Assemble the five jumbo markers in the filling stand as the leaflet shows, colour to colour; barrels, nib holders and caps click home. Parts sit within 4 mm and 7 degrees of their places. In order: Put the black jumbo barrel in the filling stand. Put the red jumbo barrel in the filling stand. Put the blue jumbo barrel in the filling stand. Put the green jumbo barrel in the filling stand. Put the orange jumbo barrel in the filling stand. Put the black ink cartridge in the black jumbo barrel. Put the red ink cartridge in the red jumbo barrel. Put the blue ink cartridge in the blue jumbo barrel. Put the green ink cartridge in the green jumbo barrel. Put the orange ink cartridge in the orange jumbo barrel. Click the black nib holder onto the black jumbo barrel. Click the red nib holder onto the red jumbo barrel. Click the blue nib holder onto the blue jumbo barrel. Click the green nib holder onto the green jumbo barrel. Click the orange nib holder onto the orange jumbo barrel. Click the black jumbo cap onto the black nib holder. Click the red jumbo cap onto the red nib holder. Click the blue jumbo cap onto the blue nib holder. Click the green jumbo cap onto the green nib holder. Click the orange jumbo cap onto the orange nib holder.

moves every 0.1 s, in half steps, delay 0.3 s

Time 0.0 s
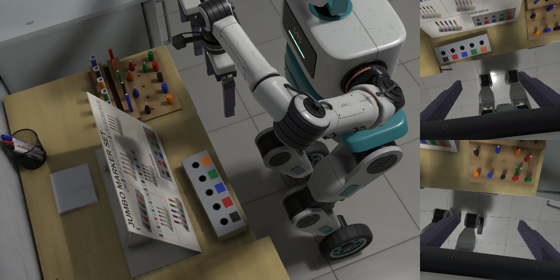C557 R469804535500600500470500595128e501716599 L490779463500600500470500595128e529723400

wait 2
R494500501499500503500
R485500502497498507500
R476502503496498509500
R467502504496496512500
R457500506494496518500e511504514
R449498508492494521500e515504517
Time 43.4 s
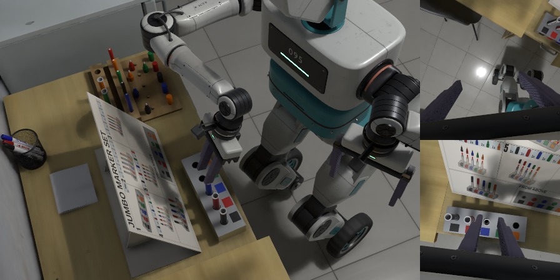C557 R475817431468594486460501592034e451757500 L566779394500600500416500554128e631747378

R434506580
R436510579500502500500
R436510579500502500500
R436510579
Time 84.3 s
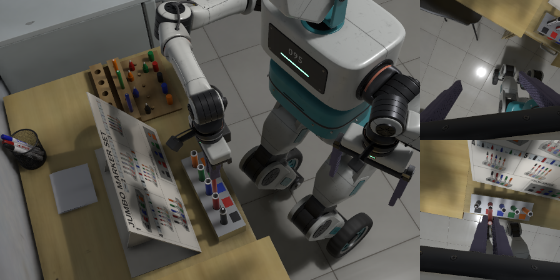C557 R484797416500600500460500592011e463742488 L566779394500600500416500554128e631747378

R500526500
R500522500
R500518500
R500518500
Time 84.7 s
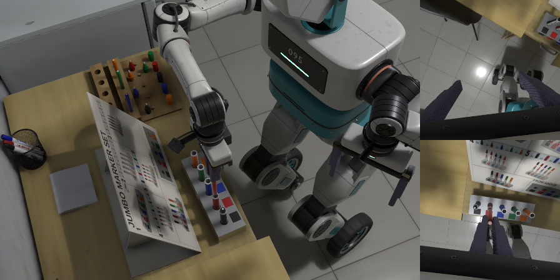C557 R484802417499600499460501592011e462744489 L566779394500600500416500554128e631747378

R500518500
R500510500
hold
R500500500
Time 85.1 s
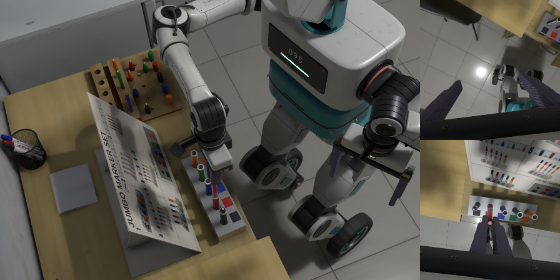C557 R484807417499600499460501592011e461746489 L566779394500600500416500554128e631747378

hold
R500502500
R500512500
R500526500
R497546499
R500562500
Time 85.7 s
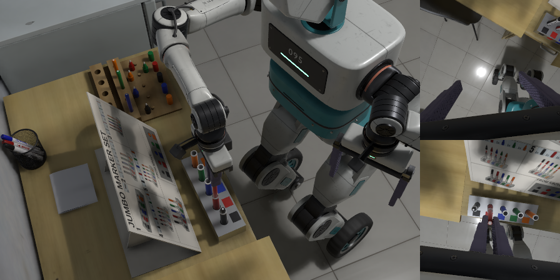C557 R484807417499600499460501592011e461747489 L566779394500600500416500554128e631747378

R500566500e494524501
R500558500
R500540500
R500524500
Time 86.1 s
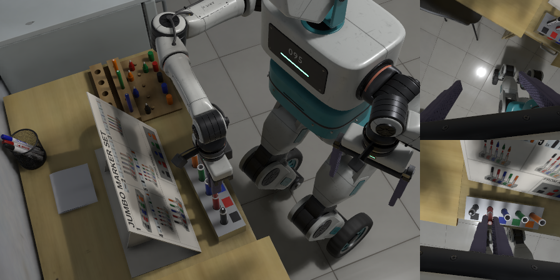C557 R484819417499600499460501592011e460751488 L566779394500600500416500554128e631747378

R500510500
R500504500
hold
hold
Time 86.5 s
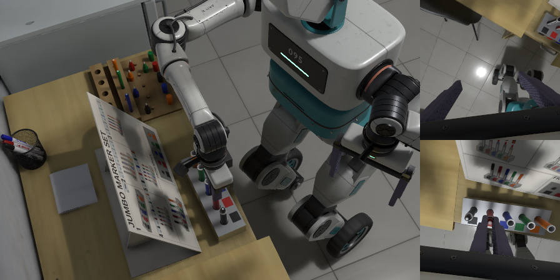C557 R484827417499600499460501592011e459755488 L566779394500600500416500554128e631747378

R500500500500500500523
hold
hold
hold
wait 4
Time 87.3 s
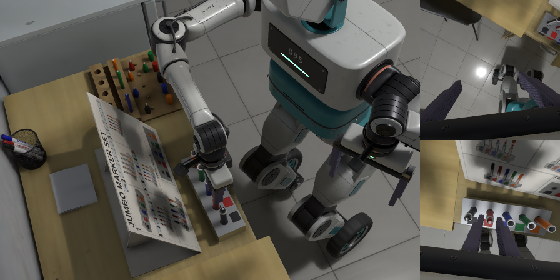C557 R484827417499600499460501592034e459755488 L566779394500600500416500554128e631747378

R500494500
R500482500
R494464506
R486444516
R473444536
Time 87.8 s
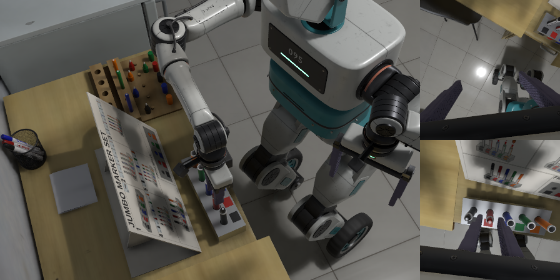C557 R484826417499600499460501592034e459755488 L566779394500600500416500554128e631747378

R454462559
R440482574502502499500
R439496580
R439504580502502499500
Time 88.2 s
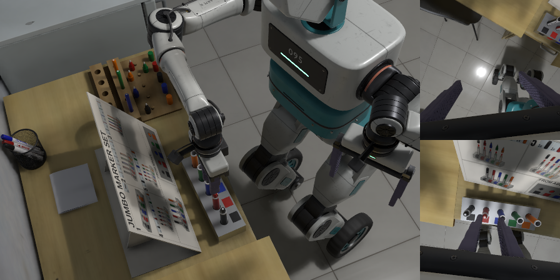C557 R479815423499600498460501592034e454749497 L566779394499600500416500554128e631747378

R439506580
R439506580
R437506581503502501500
R437508581e486506584
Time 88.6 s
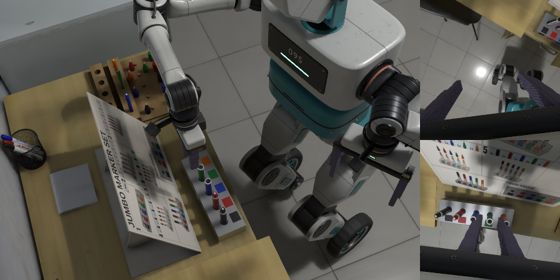C557 R467814438500600498461501592034e447750511 L566779394499600500416499554128e631747378

R439508580502502499500e491506585
R439506580e497506586
R439506580
R438504578503502501500
